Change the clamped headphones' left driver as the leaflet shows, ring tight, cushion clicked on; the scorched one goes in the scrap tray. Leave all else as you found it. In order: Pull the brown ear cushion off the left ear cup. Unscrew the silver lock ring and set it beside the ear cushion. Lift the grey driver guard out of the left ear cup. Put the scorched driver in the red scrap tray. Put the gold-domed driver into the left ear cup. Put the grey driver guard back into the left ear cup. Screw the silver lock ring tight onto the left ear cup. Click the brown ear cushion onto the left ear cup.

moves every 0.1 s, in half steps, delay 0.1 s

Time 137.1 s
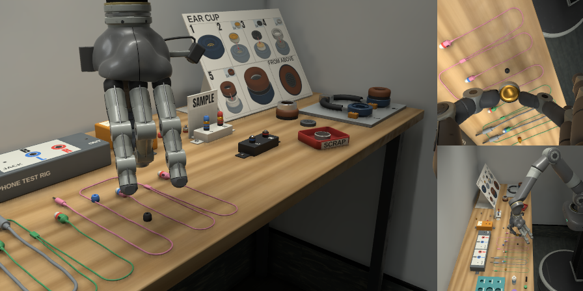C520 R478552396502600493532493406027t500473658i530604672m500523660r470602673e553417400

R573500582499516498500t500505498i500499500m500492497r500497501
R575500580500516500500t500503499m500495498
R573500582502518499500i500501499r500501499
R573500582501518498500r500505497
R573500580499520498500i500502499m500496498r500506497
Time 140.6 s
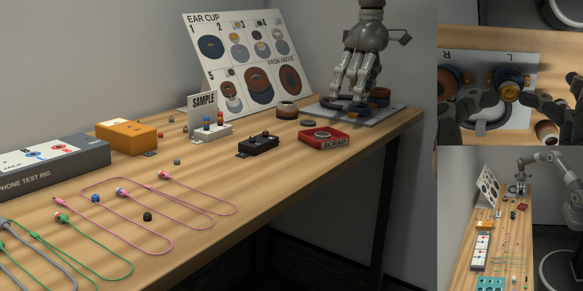C520 R595561527498600497435496424027t500473658i530599674m500523661r470599674e604452439

R498528501i500505497r500506497
R500526500
R500520500i500503498r500503498
R500516500
R500512500
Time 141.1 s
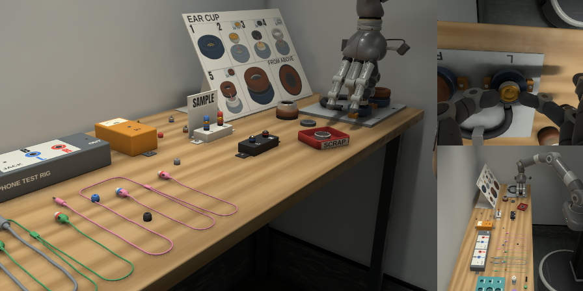C520 R595567527498600497435496424027t500473658i530606671m500523661r470606670e604456441

Rm500495498r500499500
Rt500503498i500498502r500497502
Ri500497502
Ri500499501r500500501
Rt500501499m500498499r500501500
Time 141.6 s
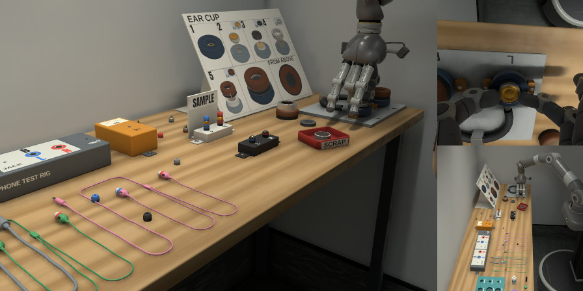C520 R595569527498600497435496424027t500473658i530605671m500523660r470605671e604456441

Rt500500501i500502499m500499500r500501499
R500498500t500498500m500502500
Rt500497500m500503500
Rt500495500i500503498m500507500r500503498
Rt500494500i500510493m500508500r500510493
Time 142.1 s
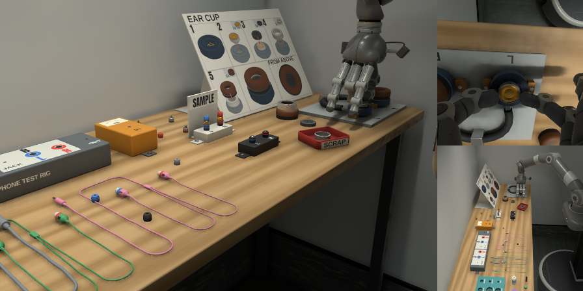C520 R595569527498600497435496424032t500470658i530607670m500526660r470606670e604456441

R498486499t500495500i500514490m500507500r500513491
R498458499501502502500t500495500i500513490m500506500r500512491
R477442492501516502500i500509493r500509493
R445446479499536502500i500505496r500507495
R417466468497554503500i500503497
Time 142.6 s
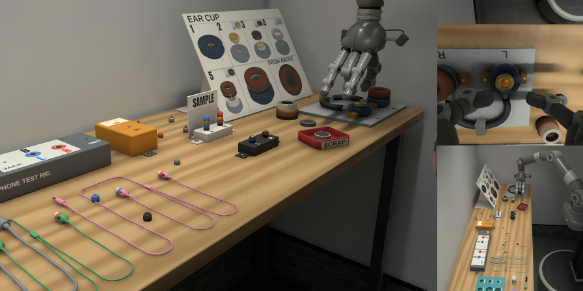C520 R589558525496600498425495434047t500464658i530623658m500534661r470622659e602448438

R404486463495566503500i500501499
R401498460497566505500
R401502460497562505500
R417510466499550504500
R444524477499532502500r500500499
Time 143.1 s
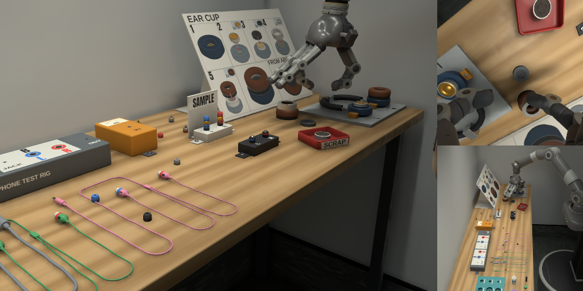C520 R563558515491600499401491487047t500464658i530625657m500534661r470624657e589439433

R470524489499516502500
R491512496r500501499
R498502499r500503497
Rr500503497
Rr500505496
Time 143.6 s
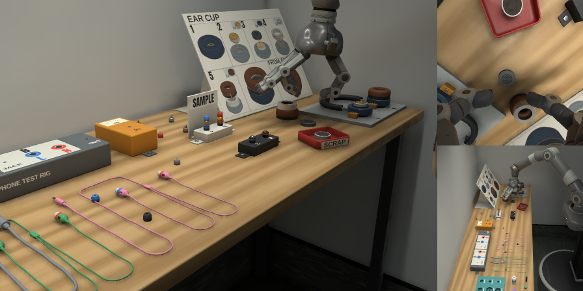C520 R559561513490599499401490494047t500464658i530625657m500534661r470620661e587439433

R500512500r500503497
R500532500
R500552500r500504496
R500562500
R500558500r500505496
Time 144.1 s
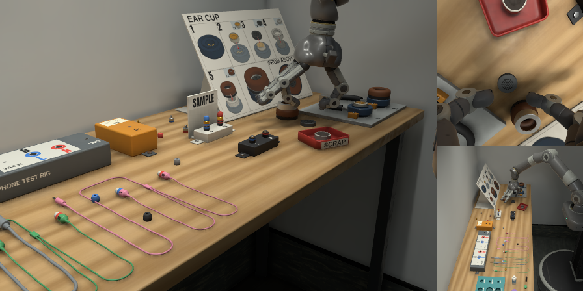C520 R559573513490599499401490494047t500464658i530625657m500534661r470621660e586445436

R500544500r500505496
R502524499
R502508499r500501499
Rr500501499
hold
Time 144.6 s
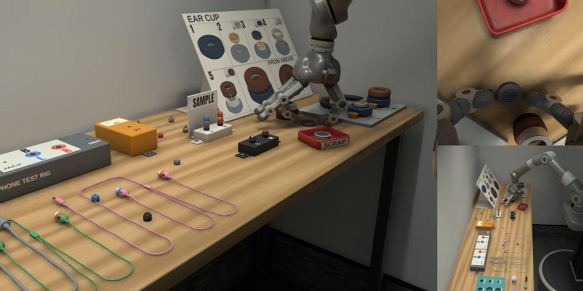C520 R559578513490599499401490494047t500464658i530625657m500534661r470623658e586448438

hold
Rt500504500m500495500
hold
Rm500495500
Rt500506500m500495500
Rt500506500m500495500
Rm500495500
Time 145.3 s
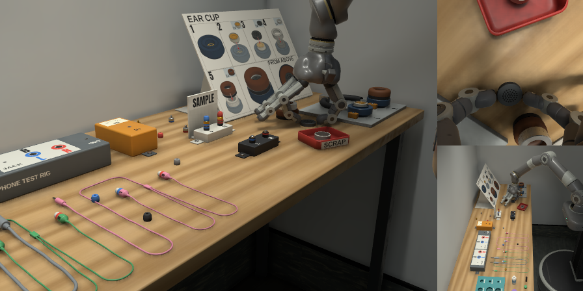C520 R559578513490599499401490494034t500470658i530625657m500527660r470623658e586448438

Rt500499500m500499500
Rt500500499i500498501m500496498r500500499
Rt500501498i500493506m500495497r500497503
Ri500493506r500495504
R500494500t500504499i500492506m500494498r500495504
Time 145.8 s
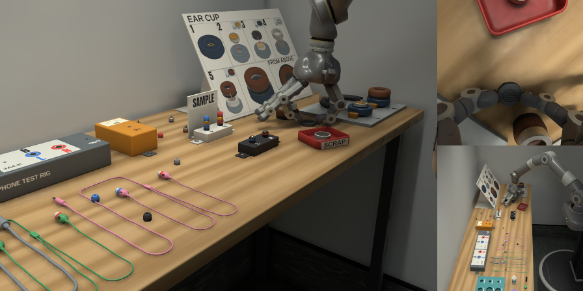C520 R559578513490599499401490494032t500470658i530621660m500526660r470620661e586448438

R500480500t500504499i500492506r500493505
R500462500i500492506r500492506
R500448500i500492505m500494498r500492505
R507434502500494500500i500492505r500492505
R520422507499486498500i500492505r500493504
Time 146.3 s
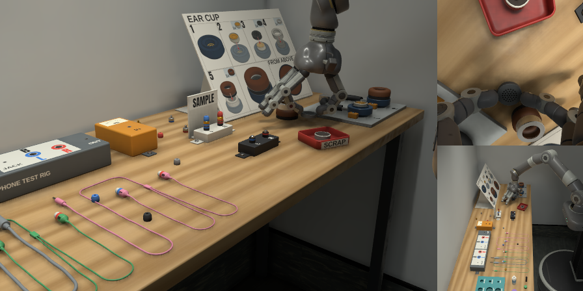C520 R559566514490599500401490492032t500470658i530607670m500525660r470608670e587442435

R544432517499472498500i500492505r500492504
R569462527499456498500i500492504r500493504
R588488535499444496500i500495502r500493503
R592500536501438496500i500497501r500494503
R589502532503440495500i500497501
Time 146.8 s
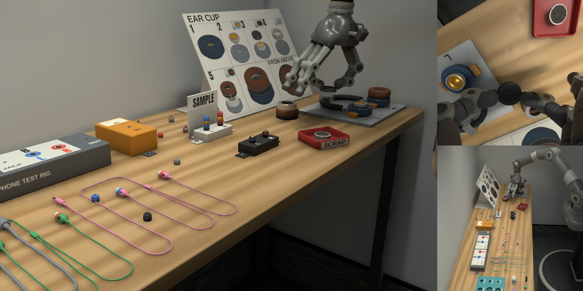C520 R576556520493600497411492456032t500470658i530598675m500525660r470598675e597444436

R587504531503446495500
R572512529501458498500
R546526519502476499500
R523526508502488499500
hold
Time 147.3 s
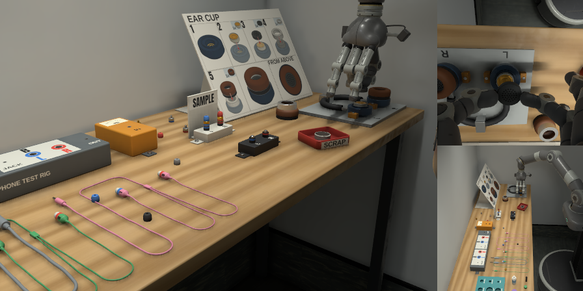C520 R595560527496600496434495425032t500470658i530595676m500525660r470595676e605452439

hold
hold
R500500500
R500510500
R500528500
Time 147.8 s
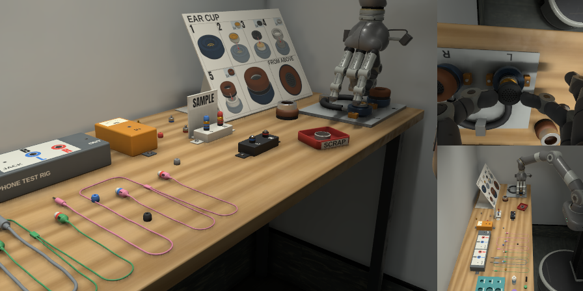C520 R595562527497600497435495424032t500470658i530595676m500525660r470595676e605452439

R500534500
R500530500
R499518498
hold
hold
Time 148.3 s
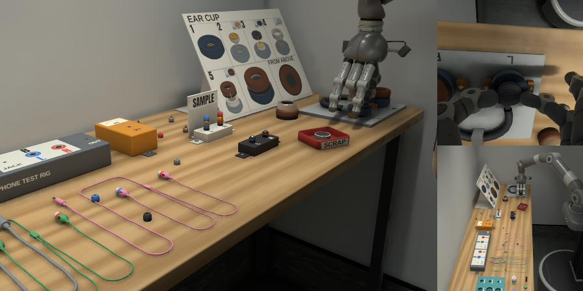C520 R595568527497600497435495424032t500470658i530595676m500525660r470595676e605456441

hold
R500504500t500502499m500497499
Rt500500501m500499500
Rt500498500m500501500
Rt500497500m500503500
R500504500t500495500m500505500
Rt500492501i500508496m500509500r500508496
Rt500495500i500516491r500517491
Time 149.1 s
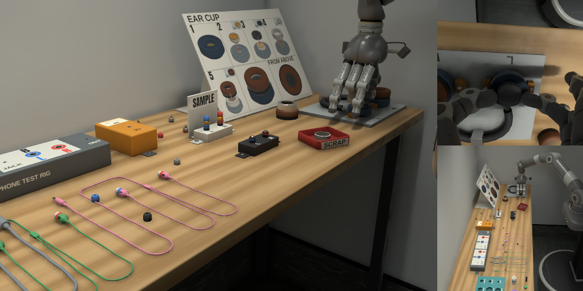C520 R595569527497600497435495424039t500467658i530595676m500529660r470595676e605456441

R500496500i500517490m500504500r500519489
R500484500i500516490r500516489
R500470500i500512491r500510492
R500454500i500510492r500510492
R500446500i500508494r500507494
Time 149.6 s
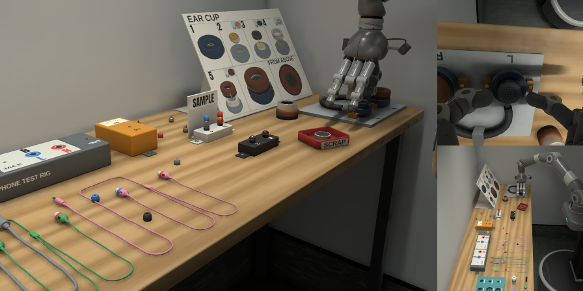C520 R595564527497600497435496424048t500463658i530618662m500534660r470618662e605453440

R499454498
R499466498r500501499
R500482500r500504497
hold
Rr500502498
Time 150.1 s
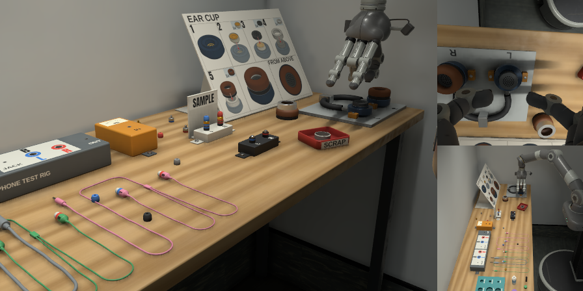C520 R595555527497600497435496424048t500463658i530624657m500534660r470624658e604449438

hold
hold
Rt500494507i500496503m500507506r500495504
Rt500479517i500485511m500524516r500484512
Rt500461519i500480514m500543518r500474517
Rt500453511i500477513m500546510r500472516
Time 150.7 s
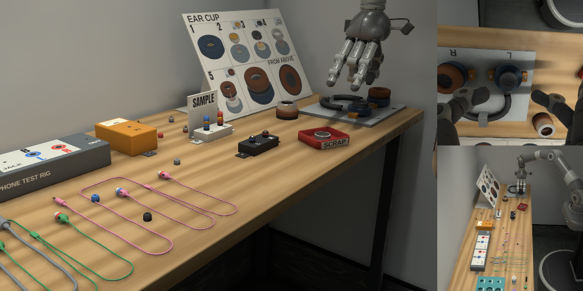C520 R595555527497600497435495424109t500436676i530603673m500568678r470606670e604449438

Rt500468504i500487506r500480511
Rt500483499i500496501m500513499
Rt500492498m500504500
Ri500505496
R496500501500502500500t500501499i500497497m500495500r500495500
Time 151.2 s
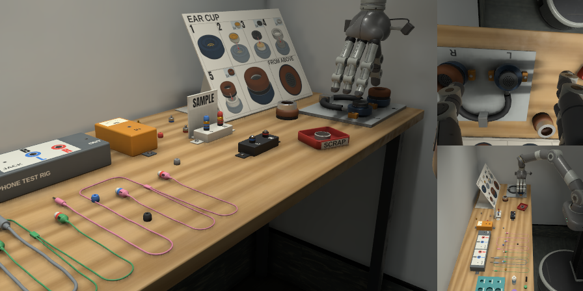C520 R595555527497600497435495424152t500409676i530589681m500590678r470591678e604449438

R473500501500514500500t500511500i500490497m500488500r500488500
R445500502499532498500m500488500
R420500504501554498500t500510499i500495497m500489499r500490499e435494505
R405500506501574498500t500508499i500491499m500489499r500489499e411494501
R401498508501582496500t500507500i500489500m500489500r500489500e413502500
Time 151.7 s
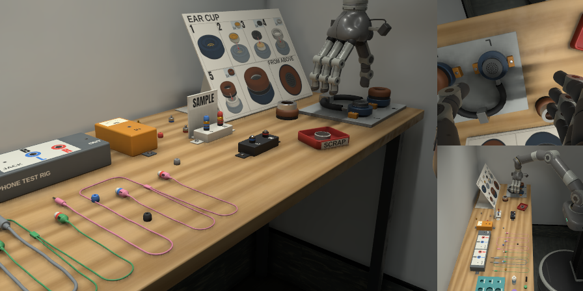C520 R579555528497600498410496456127t500422676i530576678m500572678r470574678e591448438

R405498508501584496500t500506500i500488500m500487500r500488500e421508498
R405500508501584498500t500507500i500488500m500487500r500487500e425516499
R399500508501580498500t500507499i500488500m500488500r500488500e428524500
R413506506499560498500t500508499i500488500m500488500r500488500
R437512504499536498500t500509499i500488500m500487500r500488500
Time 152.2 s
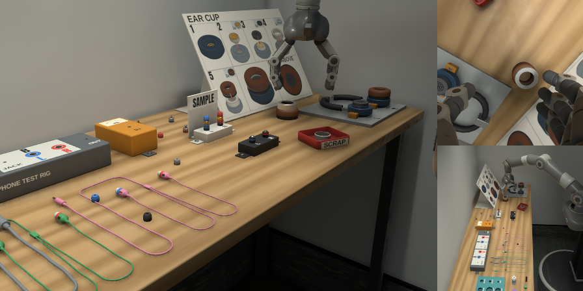C520 R550556530500600500405500532096t500433676i530555678m500552678r470554678e571454439

R466510503500518500500t500510500i500488500m500488500r500488500
R488502501t500511500i500488500m500495500r500489500
Rt500511500i500495500m500495500r500495500
Rt500511500i500495500r500496500
Rt500512500
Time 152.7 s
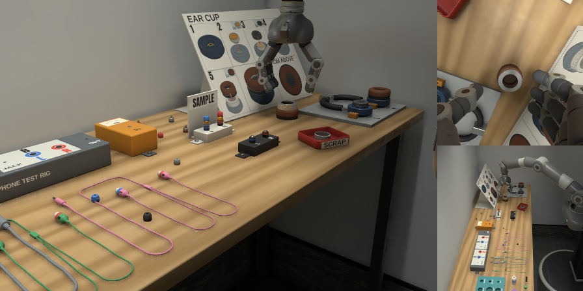C520 R548556531500600500407500537073t500446676i530544678m500543678r470543678e568456439

R500510500t500501500i500498500m500499500
R500524500t500503500i500496500m500497500r500497500
R500536500t500501500i500499500m500500501r500499500
R500538500t500504500i500499500m500499500r500499500
R500534500t500504500i500501500m500501500r500501500
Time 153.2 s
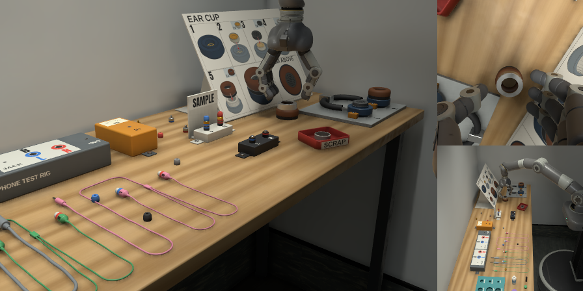C520 R548564531500600500407500536065t500453676i530541678m500541678r470541678e568460440

R500528500t500502500i500500499m500499500r500499500
R500516500t500504500i500498500m500498500r500498500
Rt500502500i500501500m500501500r500501500
Rt500502500m500501500
hold
Ri500499500m500499500r500499500
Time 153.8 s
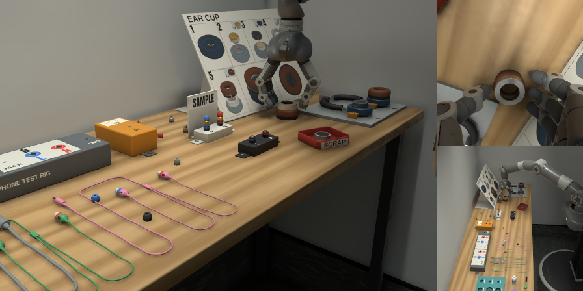C520 R548567531500600500407500536062t500456676i530541678m500541678r470541678e568462441

R502502499t500509500i500495500m500495500r500495500
R502504499t500510500
R499504498t500505500i500495500m500495500r500495500
R499502498t500505500i500495500m500495500r500495500
Ri500495500m500495500r500495500
Ri500499500m500499500r500499500
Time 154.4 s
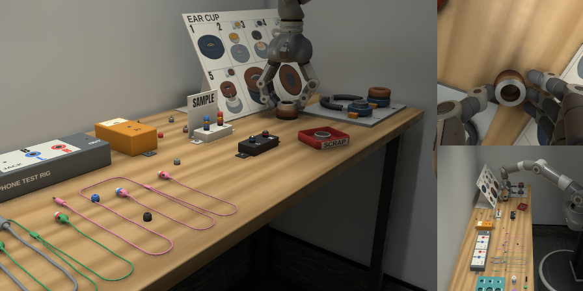C520 R548568530500600500407500536048t500464676i530534678m500535678r470534678e568462441

R500492500t500505499m500498500r500500499
R500478500t500508498i500499499m500496499r500499499
R506462500500494500500
R514452498500486500500t500508498i500497499m500493498r500497500
R539456498500466500500t500506499m500491498
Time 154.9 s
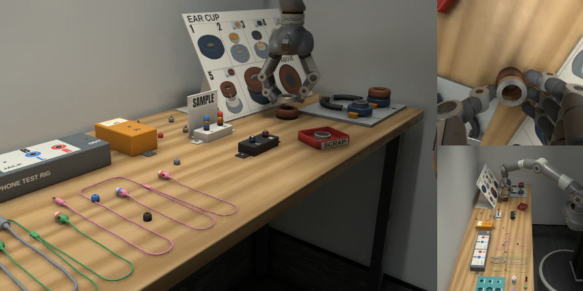C520 R549561530500600500405500531046t500467675i530532677m500537679r470532677e569457440

R569470494500442500500i500498500
R587484494500428500500i500498500r500498500
R590494495500420500500t500506499m500490498
R589498493499414498500
R589500493499414498500t500505499m500492499
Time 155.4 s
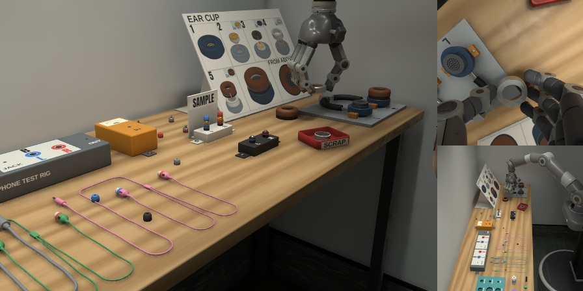C520 R574556529500600501411500455046t500467676i530530677m500537679r470529677e585449439

R590498495498420501500t500504499i500501501m500493499r500501500
R592500495498426501500t500503500
R579502494500442500500t500502500m500493499
R559500495500464500500i500501500m500494499
R534498497500482500500r500501500
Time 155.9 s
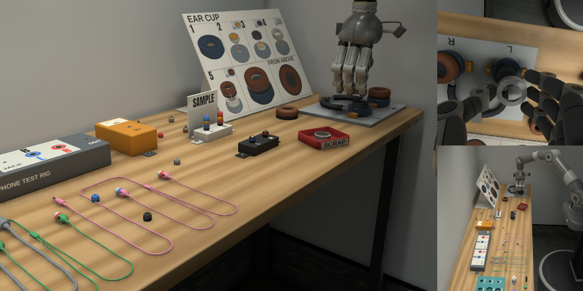C520 R594556528500600500445500416047t500466676i530531678m500536679r470530677e600447437

R512500499500494500500t500502499i500501500
Rm500495499r500502500
R498500501499500498500
Rt500504499m500493499r500500501
Rt500507499i500498500m500492498r500498500
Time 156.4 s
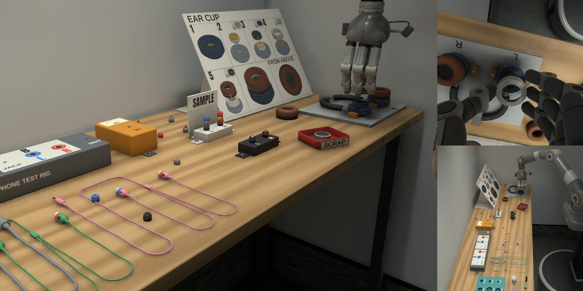C520 R596557528500600500448500415047t500466676i530531678m500536679r470532678e601447438

R500510500t500508498m500491498r500497499
R502526499r500498499
R502534499t500506499m500493499r500499500
R500530500t500504500i500501500r500501501
R500522500t500503500m500494499
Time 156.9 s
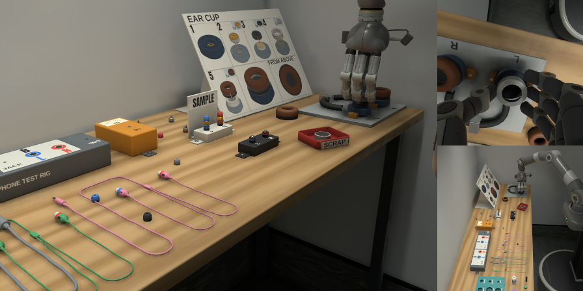C520 R596563528500600499448500415046t500467676i530530678m500536679r470530677e601450439

R500518500t500502499
R500512500t500502499i500501500r500501500
Ri500502500m500495499
Rt500502500r500501500
Rt500503499i500501500m500493499
Rt500506499i500498500m500492499r500499500
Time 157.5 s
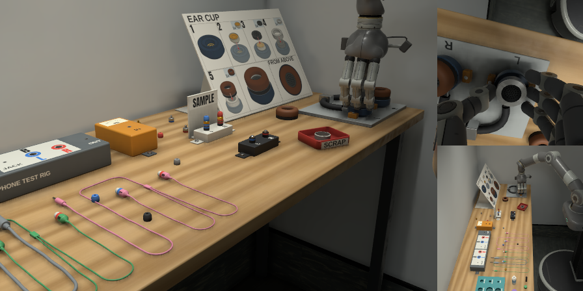C520 R596566528500600500448500415047t500466676i530532678m500536678r470531678e601452440

R500500500502514499500r500498500
R502500499502538499500t500507499
R501500498500566500500t500505499m500493499r500499500
R501500498500590500500t500504499i500501500m500494499r500501500
R501500498500602500500t500503499
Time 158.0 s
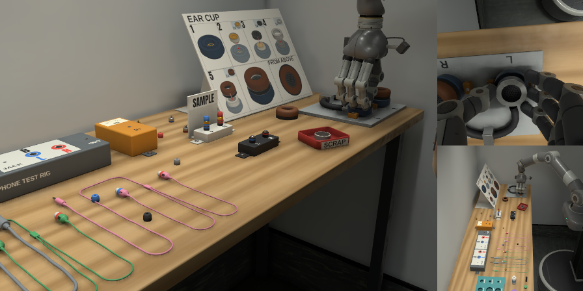C520 R596566527500600500414500448046t500466676i530530678m500536679r470530678e598451440

R499500498500604500500t500502499m500495499r500502500
R499500496500604500500i500501500
R499500496500604500500i500501500
R499500498500604500500t500504499m500493499
R499500498500604500500t500506499i500499500m500492499r500498500
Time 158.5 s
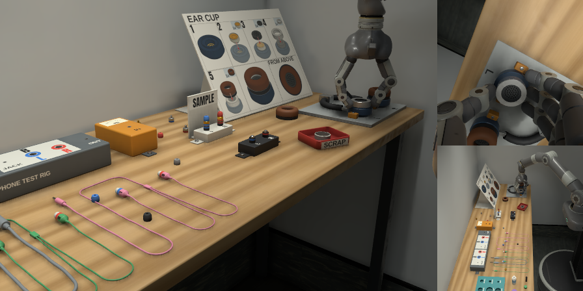C520 R596566527500600500411500546047t500466676i530532678m500536679r470532678e590450440

R499500496500604500500t500507499i500498500
R498500499499604498500m500492498
R498500499499604498500t500505499m500493499
R498500499500604500500t500503499i500501500
R498500501500604500500m500494499r500501500
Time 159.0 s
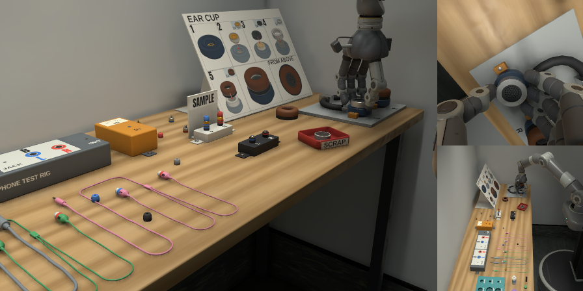C520 R595566527500600500503500600046t500467676i530530678m500536679r470530678e581451439

R498500501500604500500t500502500m500494499r500502500
R498500501500604500500i500501500m500495499
R498500501500604500500t500502500i500501500
R498500501500604500500
R498500501500602500500
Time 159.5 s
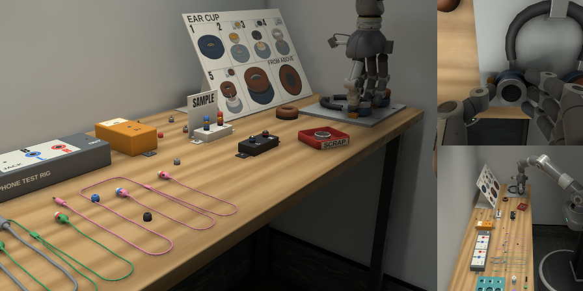C520 R595566527500600500581500559047t500466676i530532678m500536679r470532678e573455440

R499500502500602500500
R501500502500604500500
R501500502500606500500
R501498502502604499500t500503499
R501500502502604499500
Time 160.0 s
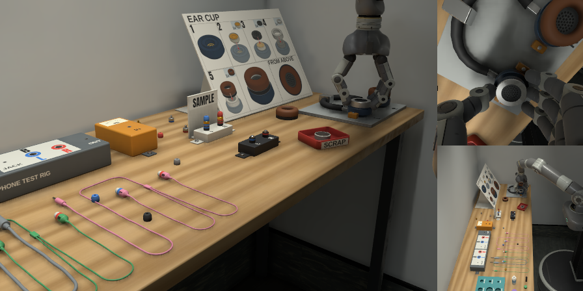C520 R595566528500600500588500453047t500466676i530532678m500536679r470532678e565461440

R502500501500604500500e471530501
R502500501500602500500m500495499
R502500501500602500500t500504499m500493499
R502498499500604500500i500499500r500499500
R502500499500604500500t500505499
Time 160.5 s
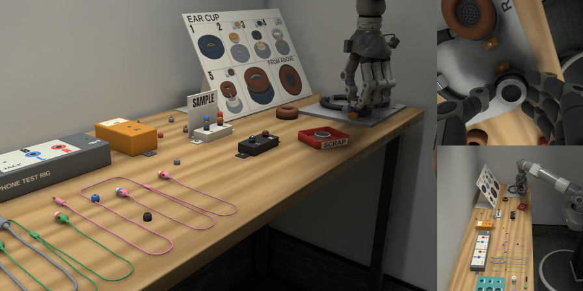C520 R595566528500600500517500401047t500466676i530532678m500536679r470532678e559469440

R502500499500604500500
R502498499500604500500t500504499m500494499
R502500499500592500500m500495499
R501500498500572500500t500503499i500501500r500501500
R501500498500546500500t500501500m500498500
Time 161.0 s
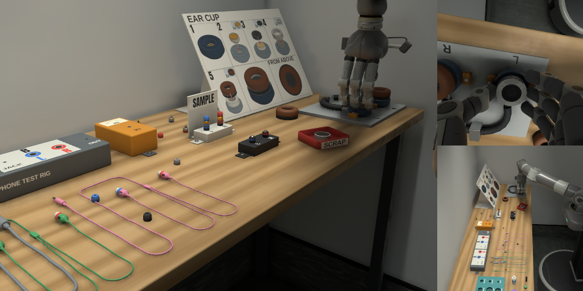C520 R596566528500600500433500425047t500466676i530531678m500536679r470531678e555475440

Rt500499500i500501500m500501500r500501500
Rt500498500i500501500m500502500r500501500
R500502500t500497500i500503500m500503500r500503500
Rt500496500i500504500m500504500r500504500
Rt500493500i500507500m500506500r500508500
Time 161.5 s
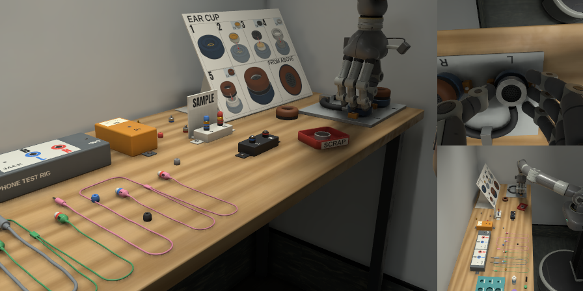C520 R596566528500600500428500431054t500462676i530535678m500540679r470535678e554476440

Ri500506500m500504499
R499498498m500500499
R497496497
R497496497500488500500i500501500
R498498499500464500500
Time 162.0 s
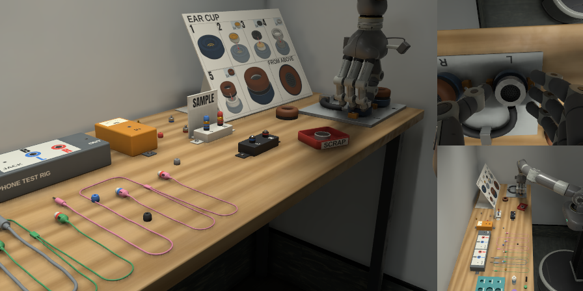C520 R595565527500600500434500425060t500458676i530540678m500541678r470540678e554475440

R500500500500436500500
R500500500500412500500e510482499
R500498500500400500500
R500498500500396500500
R500498500500396500500
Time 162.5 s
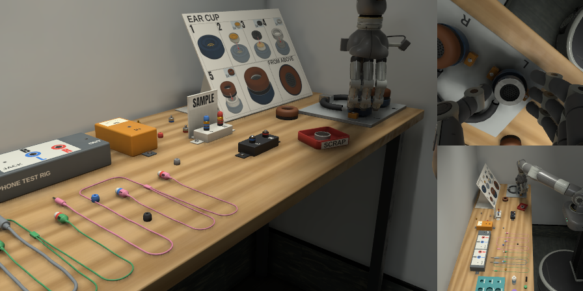C520 R595565527500600500517500401060t500457676i530540678m500541678r470540678e558469440

R500500500500396500500
R500500500500396500500
R500500500500396500500
R500498500500396500500
R500498500500398500500
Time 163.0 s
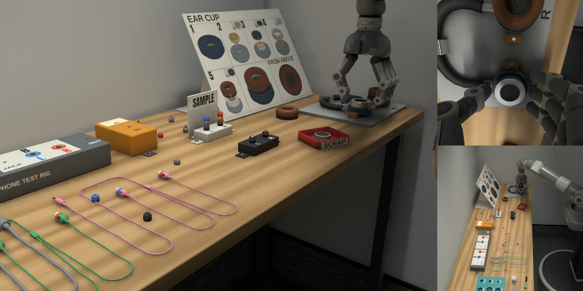C520 R595565527500600500589500454060t500457676i530540678m500541678r470540678e564462440

R499500498500398500500
R500500500500396500500
R500498500500396500500
R500498500501396502500
R499500498500396500500
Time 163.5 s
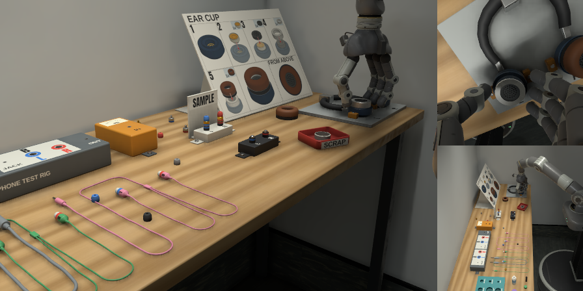C520 R595565527500600500586500551060t500457676i530540678m500541678r470540678e573456440

R500500500500398500500
R500500500498398501500
R502498499500396500500
R500498500500396500500
R499500498500396500500
